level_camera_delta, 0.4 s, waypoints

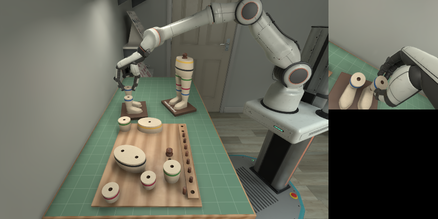R -197 351 853, -6 100 -2, -100 -6 5, 35, tips 22 36 176, 34 93 178, 9 93 178, -15 60 80, -31 59 72. Base. Camera 492, 0 50 87, 100 -1 0

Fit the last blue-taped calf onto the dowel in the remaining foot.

R500505500500500500485t501516497i499492498m500492498r500500500l501500500 B500500500
